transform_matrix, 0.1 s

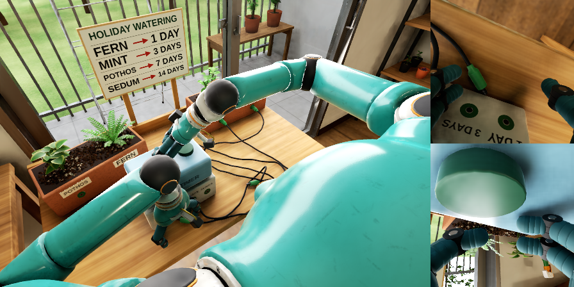R 465 104 170, 45 53 -72, -75 66 2, 26, tips 0 -22 129, 12 21 131, -12 21 130. L 306 152 45, 6 -4 -100, -33 94 -6, 85, tips 0 51 146, 12 -50 146, -12 -51 146. Base. Camera 6 221 616, 61 -38 -70, -55 -83 -2
right matrix: -0.489 -0.748 0.449 0.465 -0.532 0.663 0.526 0.104 -0.692 0.018 -0.722 0.170; gripper: 0.026; thumb: 0.000 -0.022 0.129; index: 0.012 0.021 0.131; middle: -0.012 0.021 0.130
left matrix: -0.942 -0.329 0.063 0.306 -0.331 0.943 -0.040 0.152 -0.047 -0.058 -0.997 0.045; gripper: 0.085; thumb: 0.000 0.051 0.146; index: 0.012 -0.050 0.146; middle: -0.012 -0.051 0.146
base: 0.000 0.000 0.000

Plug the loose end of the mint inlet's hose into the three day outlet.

right matrix: -0.489 -0.746 0.451 0.465 -0.535 0.665 0.520 0.104 -0.688 0.013 -0.725 0.163; gripper: 0.030; thumb: 0.000 -0.023 0.129; index: 0.012 0.029 0.136
left matrix: -0.936 -0.349 0.046 0.306 -0.350 0.937 -0.011 0.154 -0.039 -0.026 -0.999 0.042; thumb: 0.000 0.050 0.146; index: 0.012 -0.051 0.146
